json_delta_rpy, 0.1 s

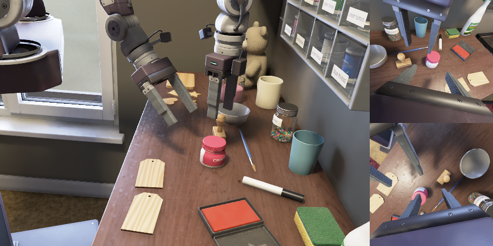R 524 -241 121, 0 0 -100, 82 58 0, 62. L 429 -219 107, 47 -53 -71, -74 -67 0, 88. Camera 195 -921 461, 29 84 -46, 95 -30 6

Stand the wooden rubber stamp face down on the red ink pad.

{"right": {"position": {"x": 5.9, "y": 10.9, "z": -1.4}, "rotation": {"roll": -0.3, "pitch": 0.0, "yaw": 11.6}}}
